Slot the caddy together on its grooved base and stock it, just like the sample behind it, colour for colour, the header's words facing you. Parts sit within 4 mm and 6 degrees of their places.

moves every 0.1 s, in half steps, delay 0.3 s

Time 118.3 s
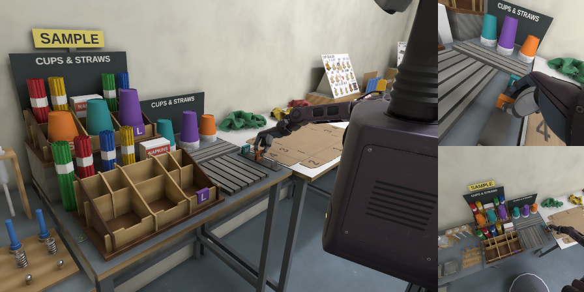C523 R543606492470591472431500572007t513529604i520549605m505549605r492534549l482533545e621549446

R461446443
R445458421r500501499l500501499
R434470408
R429478401
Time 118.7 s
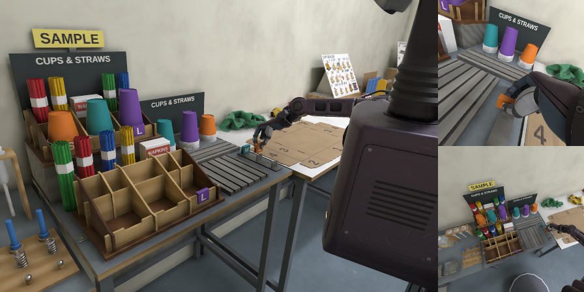C523 R539596486470591472431499572007t513529604i520549605m505549605r492535548l482534543e623548444

R429482398
R431486400
R431488400
R430488400499498502500
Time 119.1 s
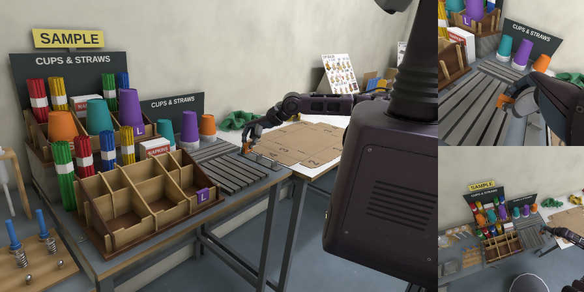C523 R526591467471592472431499572007t513529604i520549605m505549605r492536547l482535542e620546446

R430488400
R432488401
R432488401
R430488400e387464520
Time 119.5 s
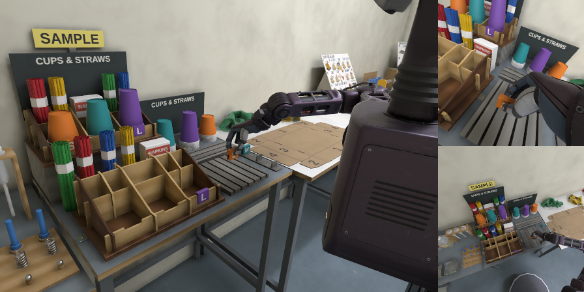C523 R511589447471591472430499571007t513529604i520549605m505549605r492536547l482535542e608543452

R429488398e372460511
R426488402e369462501
R426494402500498500500
R427496404
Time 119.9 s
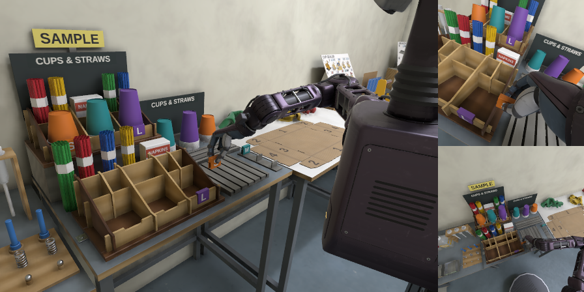C523 R497586427471591472430499571007t513529604i520549605m505549605r492536547l482535542e585537456

R427498404
R425500403e371492452
R424504402e374480437
R424508402e381472425
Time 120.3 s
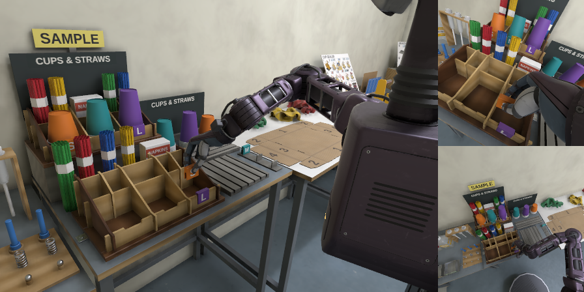C523 R480586406471591472429499571007t513529604i520549605m505549605r492536547l482535542e557533452

R427514407e394470417
R429522411e407488417
R440530424e426512429
R458540446e451530453
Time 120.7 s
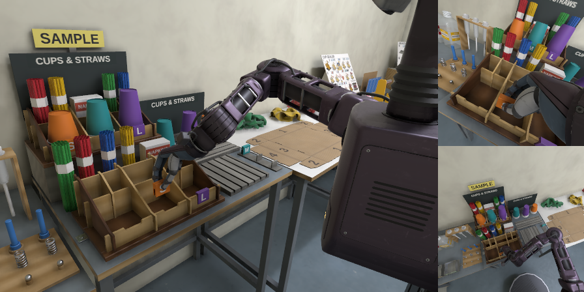C523 R466588389471591472429500571007t513529604i520549605m505549605r492536547l482535542e532528438

R479534469e470528470
R492518487
hold
hold
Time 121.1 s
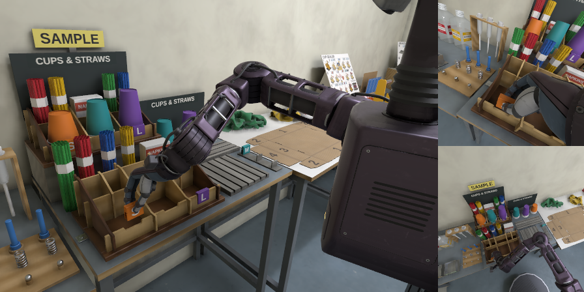C523 R456595377471591472429500571007t513529604i520549605m505549605r492536547l482535542e520532426

hold
R501500498
R503500500
hold
R503500500
hold
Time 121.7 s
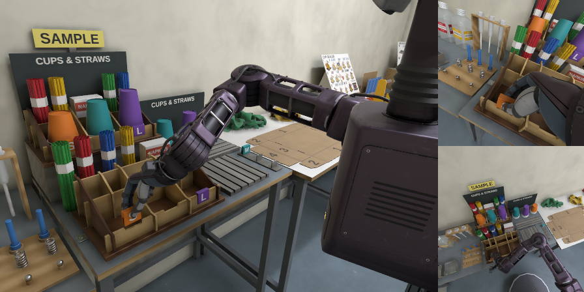C523 R456595377471591472429499571007t513529604i520549605m505549605r492536547l482535542e520533426

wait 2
R501510498
R500520500499498502500
R500526500
R500526500
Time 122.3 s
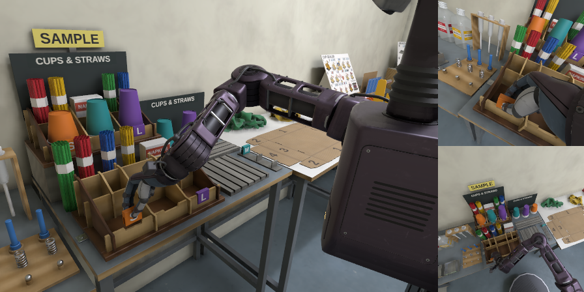C523 R457595377471591472429499571007t513529604i520549605m505549605r492536547l482535542e520533426

R501530496
R501532496
R501520498
R501508498
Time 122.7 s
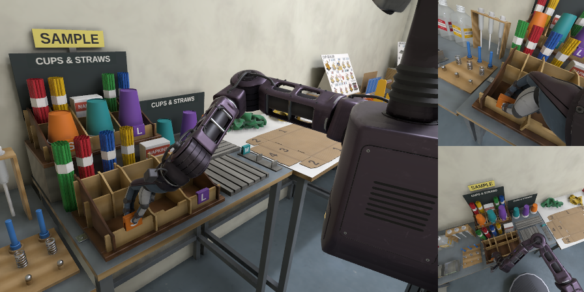C523 R456602377471591471429499570007t513529604i520549605m505549605r492536547l482535542e520538427

hold
hold
hold
R501498498t500505499i499497499m500498499
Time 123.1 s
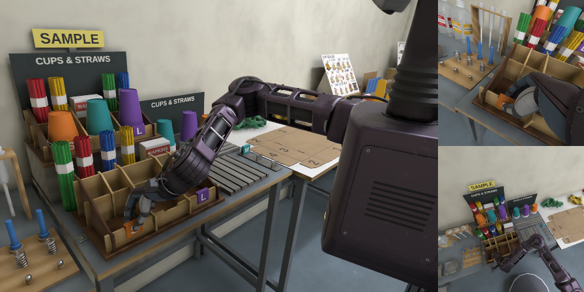C523 R456605377470591471429499570007t513529604i520549605m505549605r492536547l482535542e520540427

Rt500499500i500499500m500499500
R500496497t500498500i500502500m500502500
R500494497t500496500i500504500m500504500
R501482498t500491500i501511500m500511500r500500501l500500501e500480497
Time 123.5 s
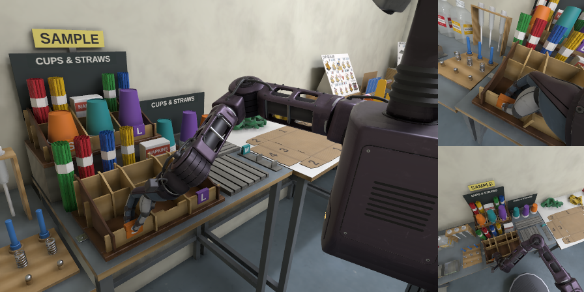C523 R457604377471591471429499570009t513528605i520549606m506549605r492536547l482535542e520540427

R503468502t500492500i500509500m500509500r500497503l501498504
R510452513t500495500r500498505l500499503
R520446530t500499500r500499503l500499505
R535448557r500500502
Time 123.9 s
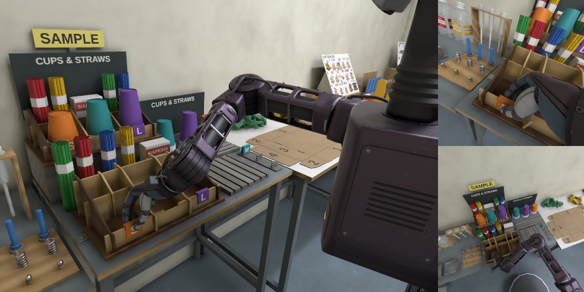C523 R457600378470591471429499570027t512519605i521559605m506559605r492534549l482534545e520537427

R549454577r500500502l501499503e573460563
R556464588l501499502
R560474590r500500502
R560482590501502498500r500500502l500500501
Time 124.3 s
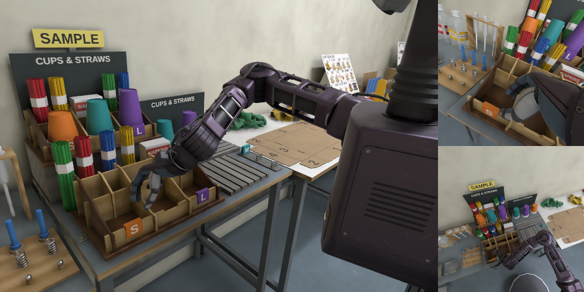C523 R463591388470591471429499570028t512519605i520560605m506560605r492534552l482533549e531529436

R561486592e606492553
R561492592r500500501
R561496592
R560498593
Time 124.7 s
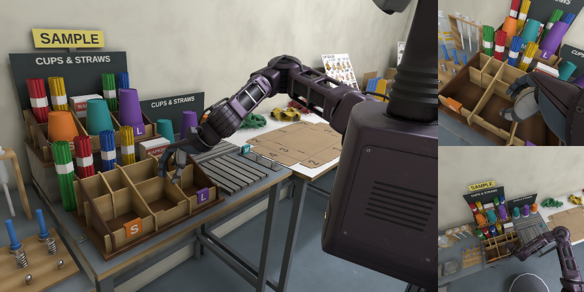C523 R476587407470591471429499571028t512519605i520560605m506560605r492534555l482533550e551527449

R558502592e614516521
R558504592
R560506593
R559510595
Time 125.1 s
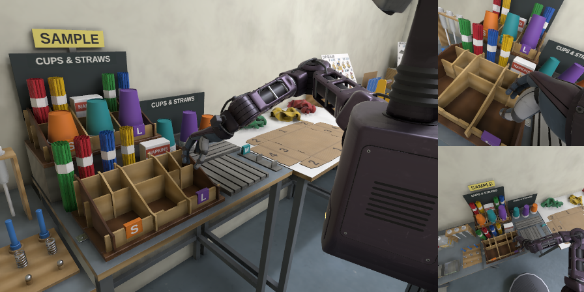C523 R488586427470591471429499571028t512519605i520560605m506560605r492534555l482533550e575530455

R556510595501502498500
R554512594
R554514594
R553516595
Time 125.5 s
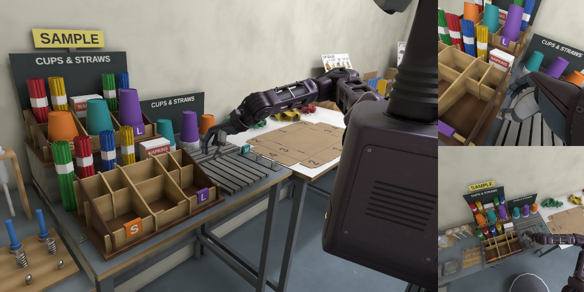C523 R500588446470591471429499571028t512519605i520560605m506560605r492534555l482533550e595536455

R552518597
R551520599501500498500
R549522595
R549522595
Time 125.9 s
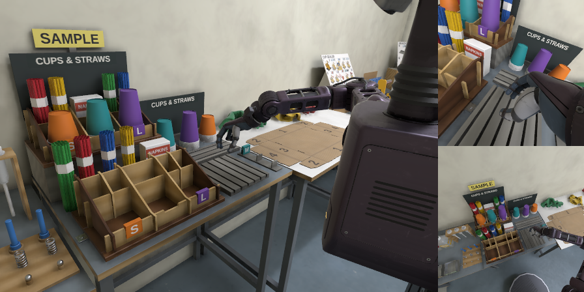C523 R512591466470591471430500571028t512519605i520560605m506560605r492534555l482533550e607542452

R548522596
R548524596
R544524594
R537520581
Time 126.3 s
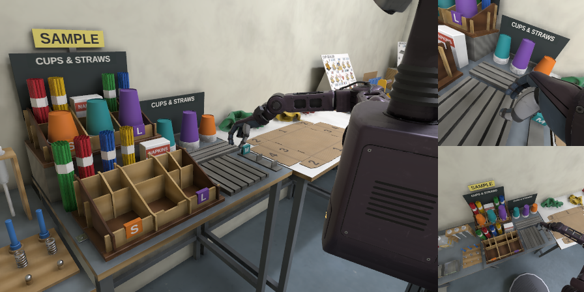C523 R522596486471591471430500571028t512519605i520560605m506560605r492534555l482533550e609544451

R528516562
R517510533
R506502512
hold
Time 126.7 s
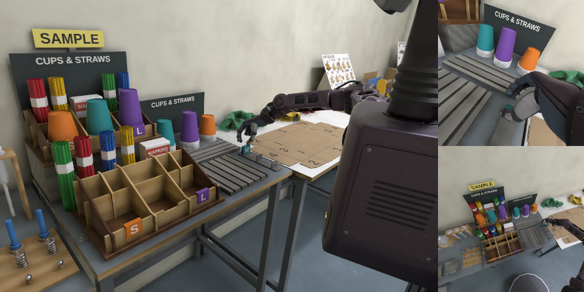C523 R530601503471591471430500571028t512519605i520560605m506560605r492534555l482533550e604543453

hold
hold
hold
hold
R499498494
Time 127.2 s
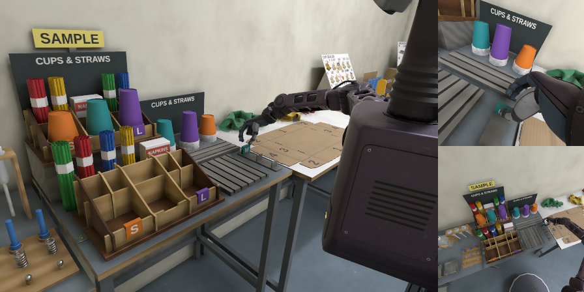C523 R531601505471591472430500571028t512519605i520560605m506560605r492534555l482533550e603543454

hold
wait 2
R500524497498502499500t500506500i500494500m500495500
R502546497
R502540497t500506500i500494500m500495500
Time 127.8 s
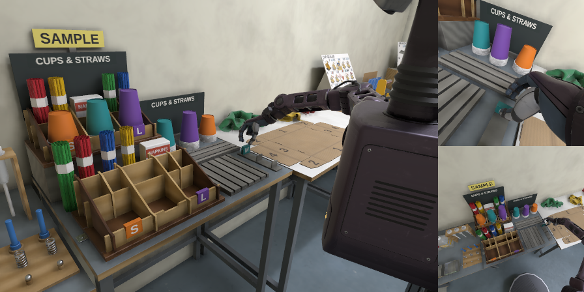C523 R531601505471591472430500571028t512519605i520560605m506560605r492534555l482533550e603543453

Rt500506500i500494500m500495500
Rt500505500i500494500m500495500
Rt500506500i499494500m500494500
Rt500502500i499493500m500494500
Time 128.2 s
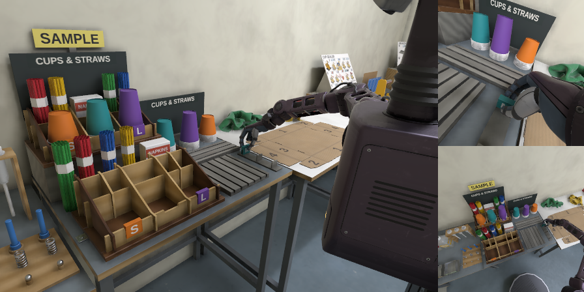C523 R531608505471591471430501572016t513525605i520553606m506554605r492534555l482533550e601545454

Rt500503499i499497499m500498499
Rt501508497i499496498m499498498l500500499
R500488497t501514496i499495498m499497498r500500498l501500498
R500464497t501512496i499495498
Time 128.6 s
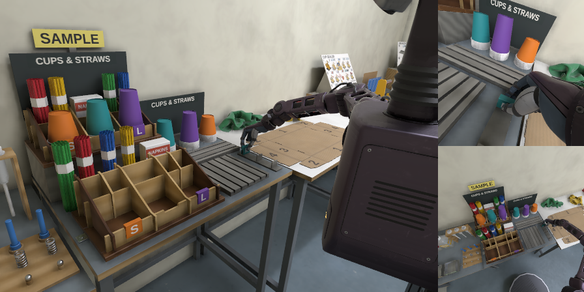C523 R531608505471591472431500572009t512527606i520548607m506549606r492534555l482533550e601545454

R497446488i499494498m500496498r500500497l501500498
R491442468l500500498
R483452442m500495498r500500498l500500498
R476462416
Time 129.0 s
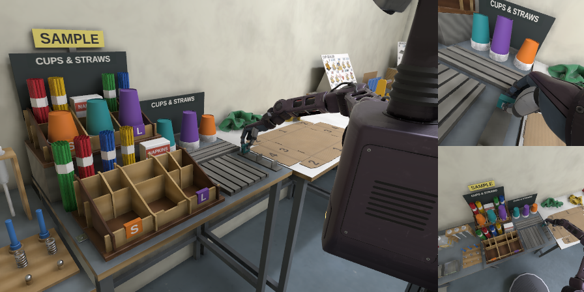C523 R531604505471591472431500572007t512529605i520549606m505550605r492534553l483533548e604544453

R469472399499502502500r500500498l500500498
R465476393
R463482394r500500498l500501498
R460484394
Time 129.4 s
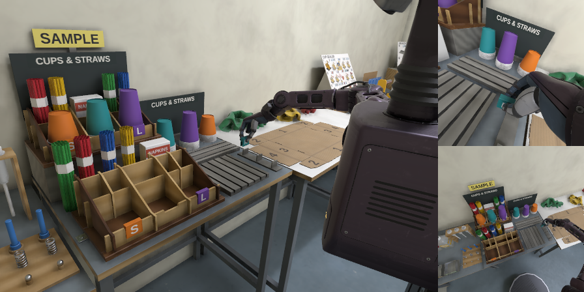C523 R527595492471591472431500572007t512529605i520549606m505550605r492533551l482533546e612545450

R457484395
R454482395498502499500r500501499l500501499
R452482398
R446480399
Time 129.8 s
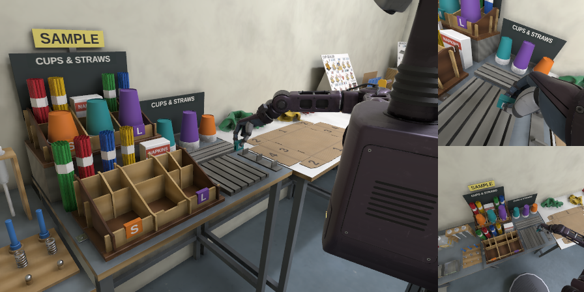C523 R519591470470591472431500573007t512529605i520549606m505550605r492533549l482534544e613545450

R444480402
R444482402r499501499l500501499e426474519
R444484402500502500500e410468517
R440484404e398464513
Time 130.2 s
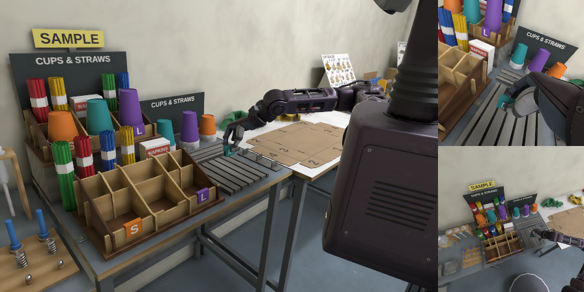C523 R509587450471591472432501573007t512529605i520549606m505550605r492534548l482535543e603542453

R438490403
R438496403
R441506403497502500500
R441516405e375492476
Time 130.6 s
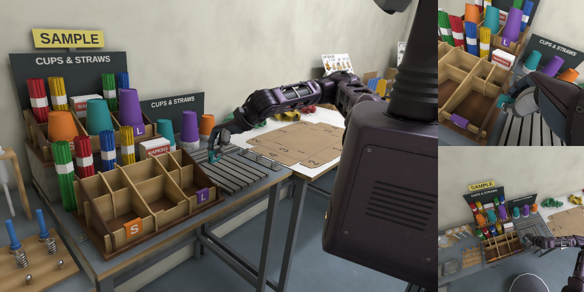C523 R495584428471592472433501574007t512529605i520549606m505550605r491535547l482535543e583535456

R443528407e375500466
R446538409e380500457
R453542417e392502451
R464540432e415502456
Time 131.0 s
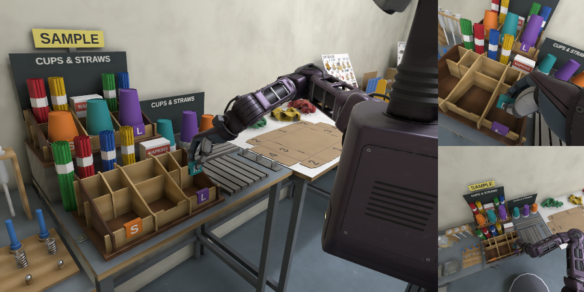C523 R485586411470591472433501574007t512529605i520549606m505550605r491535547l482535543e557533452

R478528453500502500500e443502467
R491514478
hold
hold
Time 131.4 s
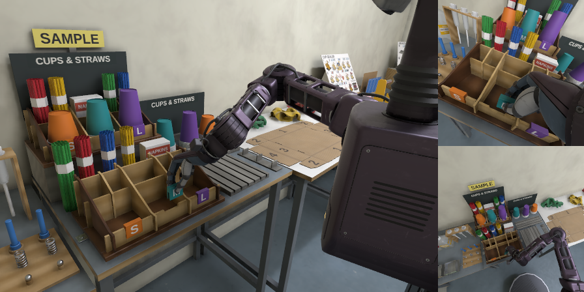C523 R475594396470591472433501575007t512529605i520549606m505550605r491535547l482535543e539533444

hold
R500508497503498502500
R500518497
R501524498502498501500
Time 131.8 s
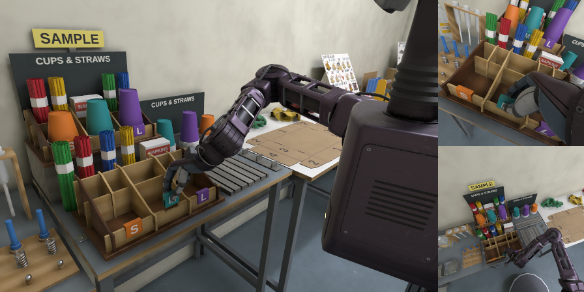C523 R475595395470591472434502575007t512529605i520549606m505550605r491535547l482535543e538534443

R501526498
R501530498t502510497i498493497r500501500
R500532497
R500520497
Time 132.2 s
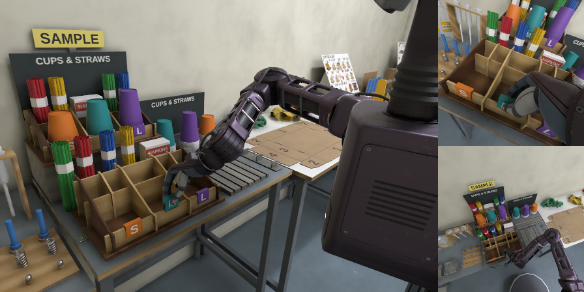C523 R475600395469591473433500574007t512529605i520549606m505550605r491535547l482535543e538537443

hold
hold
hold
Rt501505499i500497499m500498499
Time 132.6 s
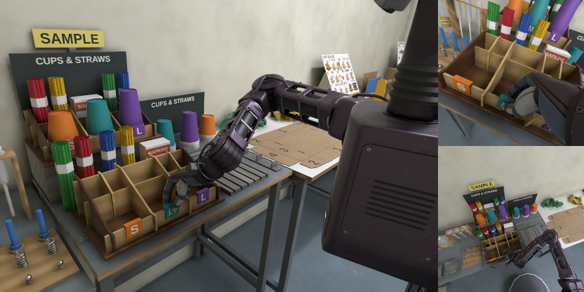C523 R475604395470591473433500574007t512529605i519548605m505549605r491536547l482535543e537540443

R501498498t499500500i500499500m500499500
R501496498t500498500i500502500m500502500
R501492498t500496500i500504500m500504500e498490496
R500482497t501491500i500511500m500511500r500500501l500499501e502480501
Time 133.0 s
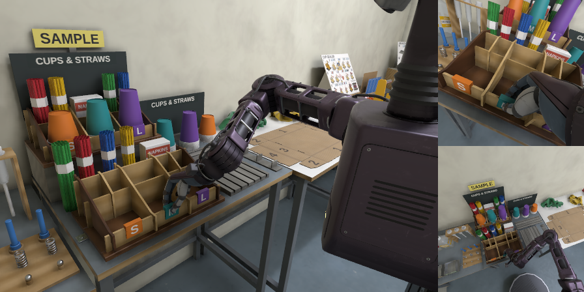C523 R475604395469591473433500574008t512528605i520549606m505549605r491536547l482535543e537540443

R500466497m500509500r500499504l501498503e504474501
R500446497m500505500r500499503l500499503e507464500
R501434498i500502500r500499505l500499502e512454501
R501436498t500500499r500499504l500499504e509444494
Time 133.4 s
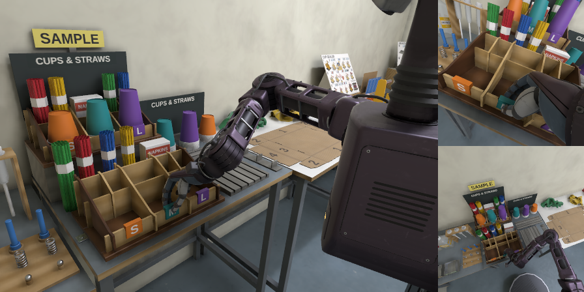C523 R475602395469591473433500574022t512522605i520556606m505557606r491536548l482535543e537537443

R502448497r500499504e509446494
R501470496r500500502l501500503e505464494
Re501484496
Rr500500501
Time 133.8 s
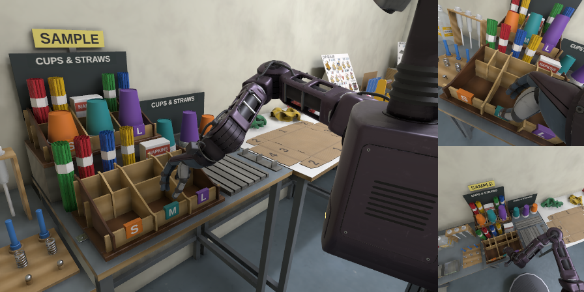C523 R475590395469591473433500574029t513519605i520560606m505560605r492534554l482533548e539527442

Rl500500501
hold
B502503498
B506511492
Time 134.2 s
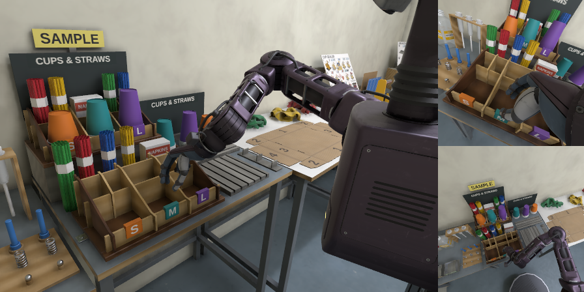C523 R475587395469591473433500574028t513519604i520560606m505560605r492534556l482533550e539525442

B512524484
B519536476
B525546469
B529553464
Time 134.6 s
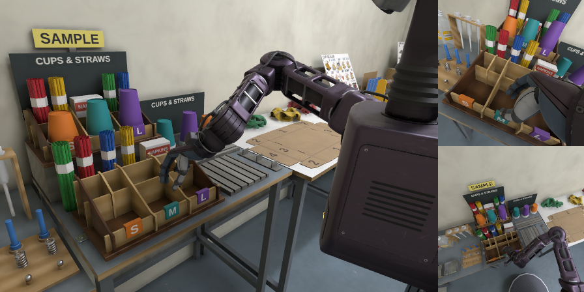C523 R473587395469591473435500576028t513519604i520560606m505560605r492534556l482533550e537525440

B531556461
B531556461
B529552464
B525546469
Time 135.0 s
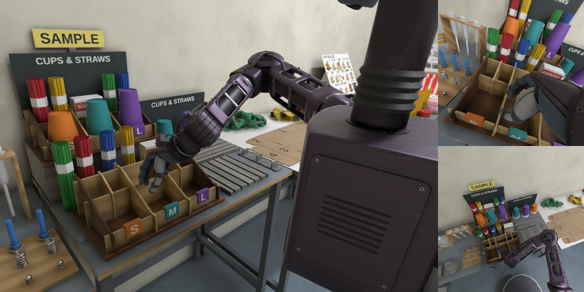C523 R456587391466591477444500583028t513519604i520560606m505560605r492534556l482533550e528525430

B519536475
B513526483
R506498501 B507513491
hold
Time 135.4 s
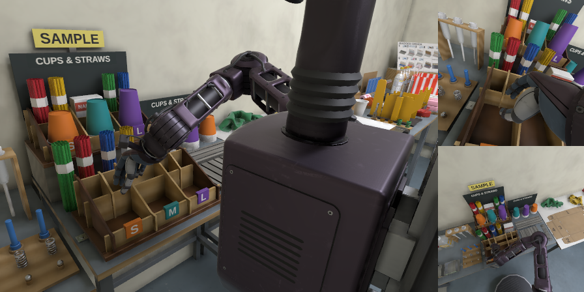C523 R444587390465591480451500587028t513519604i520560606m505560605r492534556l482533550e519525423

hold
hold
hold
hold
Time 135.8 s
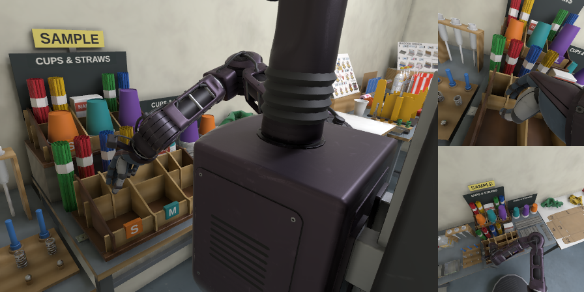C523 R444587390464591480452500588028t513519604i520560606m505560605r492534556l482533550e517525422

hold
hold
R504476519505498498500t500497501i500502500m500503500
R512456542512498497500t500487501i500513500m500513500
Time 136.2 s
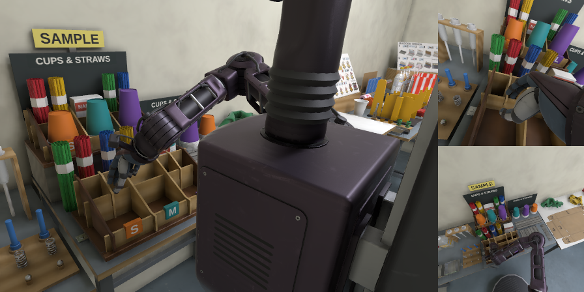C523 R443587390464591480452500588028t513519604i520560606m505560605r492534556l482533550e517525422

R523450567517496497500
R530462581521496496500e569476511
R532474591527494494500e567482508
R529484592529494493500
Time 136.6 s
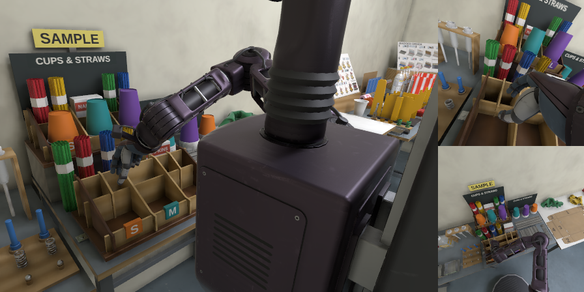C523 R446581398466593486450495586048t513509605i520570606m505570606r492534556l482533550e524521423

R526494595529494493500
R521498599529494493500
R513500600529494493500
R504500600527496494500e529526509
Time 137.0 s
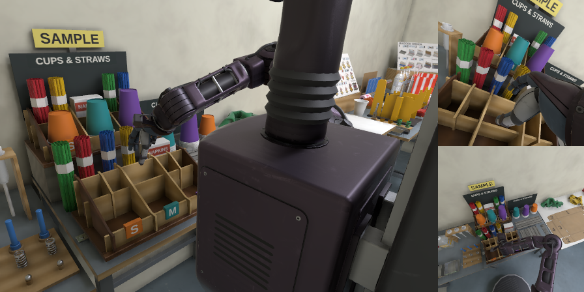C523 R452577418470595502446481582054t513506605i520573606m505573605r492534556l482533550e537519425

R497502600527496494500e518526508
R494504598524496495500e512528508
R493502584519496497500e504528506
R493502565513498499500
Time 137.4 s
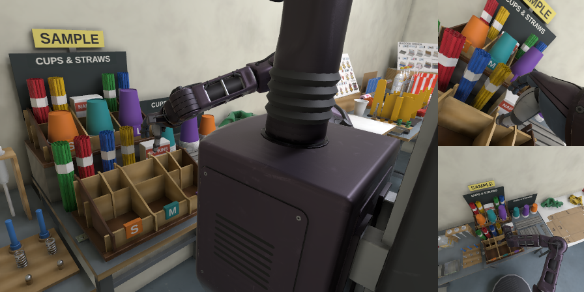C523 R454577440474595519442469575054t513506605i520573606m505573605r492534556l482533550e543524426

R495500535507498499500
hold
hold
hold
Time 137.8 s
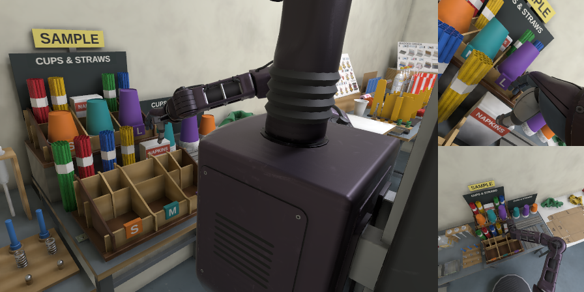C523 R453578455476593528439463570054t513506605i520573606m505573605r492534556l482533550e544528427

hold
R500522496
R500544496501502503500
R499554497
R501550498500500500500
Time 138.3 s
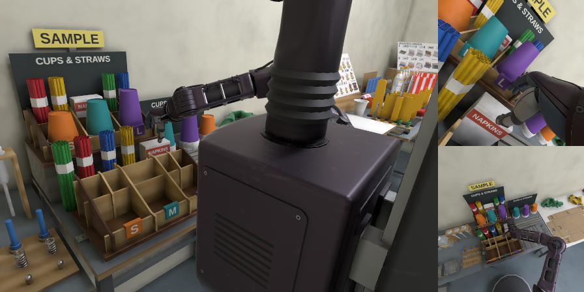C523 R453579454476593528439463570054t513506605i520573606m505573605r492534556l482533550e543528427

R502532496
hold
hold
hold
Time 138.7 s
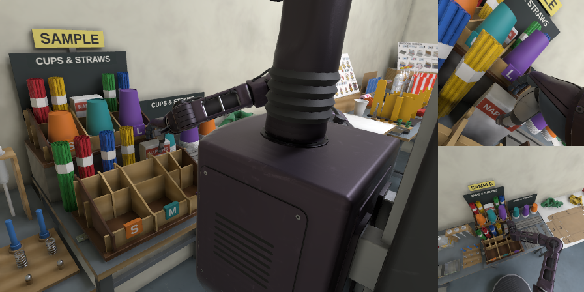C523 R453589454475593528439462570054t513506605i520573606m505573605r492534556l482533550e542534428

hold
Rt500502500i500497500m500495500
hold
Rm500495500
Rt500502500i500497500m500495500
Ri500497500m500495500
